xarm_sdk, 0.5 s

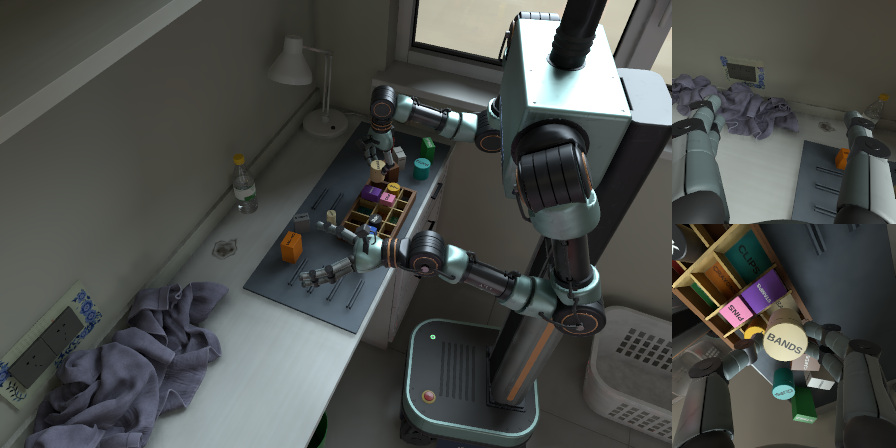R 407 -289 138, 1 -1 -100, 71 -70 1, 38, tips 0 -28 145, 12 28 147, -12 27 147. L 482 247 354, 98 0 -19, 0 -100 0, 126, tips 0 75 145, 12 -74 147, -12 -74 147. Base. Camera 302 916 1210, 13 -66 -74, -98 -18 -1
right.set_servo_cartesian([406.9, -289.0, 138.5, 179.2, 0.3, 45.2])
right.set_gripper_position(255)
right.move_thumb(0.0, -27.5, 145.3)
right.move_index(11.5, 27.8, 146.6)
right.move_middle(-11.5, 27.2, 146.5)
left.set_servo_cartesian([482.0, 246.7, 354.1, 179.4, -78.9, 0.5])
left.set_gripper_position(850)
left.move_thumb(0.0, 75.1, 145.4)
left.move_index(11.5, -74.1, 146.5)
left.move_middle(-11.5, -74.1, 146.5)
base.move(0.0, 0.0, 0.0)

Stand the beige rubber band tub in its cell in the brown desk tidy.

right.set_servo_cartesian([405.2, -288.4, 120.0, 179.8, 0.5, 45.2])
right.set_gripper_position(155)
right.move_thumb(0.0, -15.7, 142.4)
right.move_index(11.5, 17.9, 144.7)
right.move_middle(-11.5, 18.3, 144.7)
left.set_servo_cartesian([481.7, 247.2, 354.1, 179.1, -79.0, 0.7])
